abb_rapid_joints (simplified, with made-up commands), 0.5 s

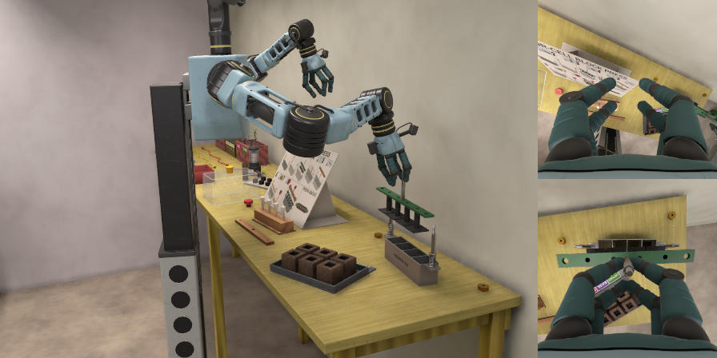R joints 55 54 -59 111 -120 86 -49, 509 -222 272, 29 4 -96, 15 -99 0, 3, tips 18 -9 130, 19 10 131, -19 5 130, -19 -5 130. L joints 80 75 -48 131 -89 107 1, 399 286 473, 32 5 -95, 59 -79 16, 29, tips 18 23 131, 19 -23 131, -19 -23 131, -19 23 131. Torso joints 903. Base. Camera 62 -1547 622, 7 97 -24, 100 -8 -4
T_ROB_R: MoveAbsJ [54.7,54.0,-58.6,110.6,-119.5,85.6,-49.1], v10, fine, tool0;
T_ROB_R: g_MoveTo 3.2;
T_ROB_R: Set_thumb [18.4,-9.2,130.2];
T_ROB_R: Set_index [18.6,10.2,130.7];
T_ROB_R: Set_middle [-18.6,4.7,129.8];
T_ROB_R: Set_ring [-18.6,-5.0,129.7];
T_ROB_L: MoveAbsJ [79.6,74.6,-48.1,130.7,-88.6,107.5,1.1], v10, fine, tool0;
T_ROB_L: g_MoveTo 29.0;
T_ROB_L: Set_thumb [18.3,22.7,131.0];
T_ROB_L: Set_index [18.6,-22.5,131.1];
T_ROB_L: Set_middle [-18.6,-23.0,130.7];
T_ROB_L: Set_ring [-18.6,23.0,130.8];
Set_torso [902.9];
Set_base [0.0,0.0,0.0];

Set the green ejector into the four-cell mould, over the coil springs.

T_ROB_R: MoveAbsJ [54.8,49.0,-60.9,103.6,-123.6,83.6,-49.6], v80, fine, tool0;
T_ROB_R: g_MoveTo 0.4;
T_ROB_R: Set_thumb [18.6,11.5,118.8];
T_ROB_R: Set_index [18.6,-22.7,107.8];
T_ROB_R: Set_middle [-18.6,-24.1,108.9];
T_ROB_R: Set_ring [-18.6,23.8,108.9];
T_ROB_L: MoveAbsJ [79.6,74.7,-48.0,130.9,-88.5,107.5,1.1], v10, fine, tool0;
T_ROB_L: g_MoveTo 28.9;
T_ROB_L: Set_index [18.6,-22.8,131.2];
T_ROB_L: Set_middle [-18.6,-22.5,130.6];
T_ROB_L: Set_ring [-18.6,22.5,130.7];
Set_base [0.1,-0.1,0.0];
